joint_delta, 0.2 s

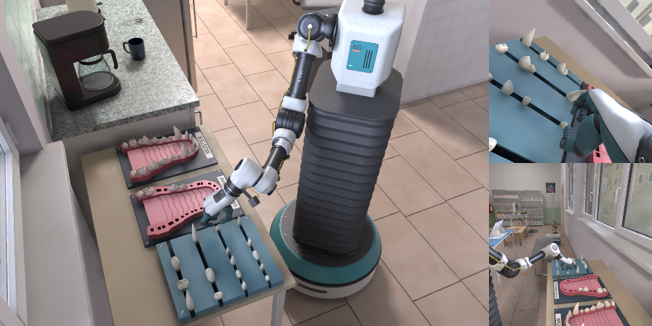R joints 30 2 65 -29 -68 53, 590 -331 26, 4 -4 -100, 65 -75 6, 13, tips 18 27 107, 18 67 108, 7 44 74, -10 40 66, -21 39 59. Torso joints 400. Base. Camera 1384 38 1145, -68 -23 -69, -32 95 0

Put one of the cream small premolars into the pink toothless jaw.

R498500471494528517496t500503499i500497499m500500499r500500499l500500499 B500500500
